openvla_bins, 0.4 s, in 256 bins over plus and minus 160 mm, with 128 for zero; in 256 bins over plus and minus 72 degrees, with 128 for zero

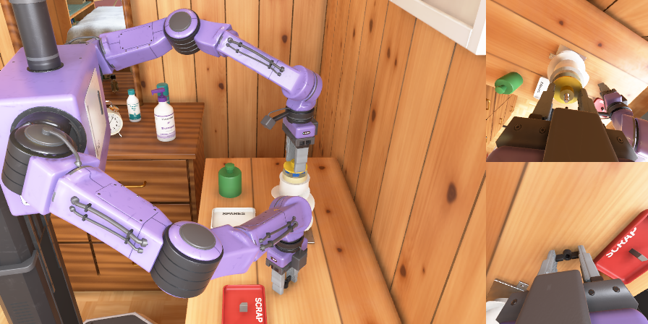R 102 291 1015, 0 85 52, -70 37 -61, 43. L 136 -1 1078, 0 85 52, 27 50 -82, 46. Camera 795, 0 -85 -52

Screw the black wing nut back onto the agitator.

129 81 106 128 124 126 89 123 94 115 128 128 128 126
